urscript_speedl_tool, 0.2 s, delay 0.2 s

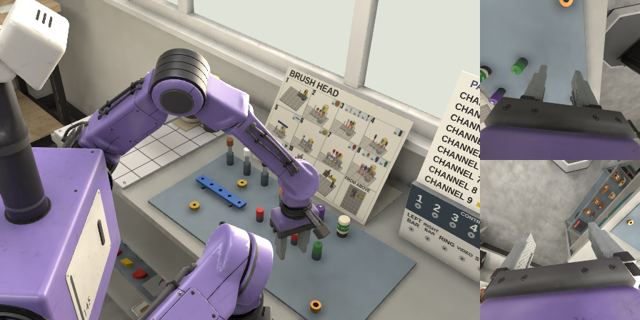R -5 668 402, 0 100 0, 3 0 100, 94. L 120 896 831, 0 100 1, -92 0 -39, 45. Base. Camera 1001, 0 61 79, 100 0 0

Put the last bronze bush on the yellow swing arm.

speedl(in_tool([0.000, 0.000, 0.000, 0.00, 0.00, 0.00]), a=5) # right
rq_move(0) # right
speedl(in_tool([0.080, -0.023, 0.037, 0.00, 0.01, 0.13]), a=5) # left
rq_move(134) # left
set_base([0.000, 0.000, 0.00])
